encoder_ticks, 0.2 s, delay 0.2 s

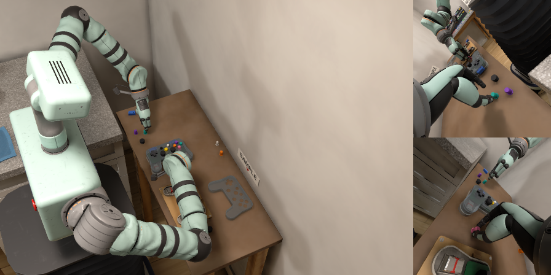R joints 50 22 -69 100 64 -64 26, 351 85 26, 0 0 -100, 26 96 0, 3, tips 13 27 104, 14 48 105, 5 37 62. L joints 85 81 -127 106 -33 35 61, 341 311 47, -1 0 -100, 0 100 0, 12, tips 13 -22 105, 12 -56 105, 5 -37 62. Torso joints 326. Base. Camera 4 -836 1452, 29 55 -78, 90 -43 3
2619,2301,1261,3188,2777,1315,2339,3,13,27,104,14,48,105,5,37,62,3020,2968,600,3259,1674,2450,2747,12,13,-22,105,12,-56,105,5,-37,62,326,0,0,2048

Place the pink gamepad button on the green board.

2635,2395,1304,3303,2853,1259,2363,0,14,36,102,14,40,103,5,37,57,3019,2966,600,3259,1674,2448,2748,12,13,-22,105,12,-56,105,5,-36,62,327,0,0,2048
